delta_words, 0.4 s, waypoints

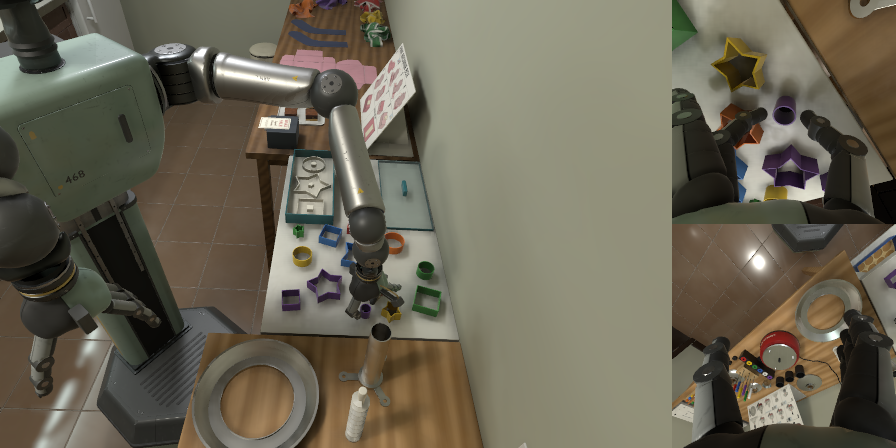R -310 540 287, 0 100 0, 62 0 79, 126, tips 0 -75 145, 23 74 147, 0 74 147, -23 74 147. L 116 862 579, 6 100 6, -71 8 -70, 38, tips 0 29 145, 23 -99 132, 0 -27 147, -23 -99 132. Base. Camera 896, 3 70 71, 100 -5 0

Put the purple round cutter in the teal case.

R away 1 tipaway 0 L right 1 down 1 tipaway 0 close 3t500497500i500496496m500502500r500496496 B500500499
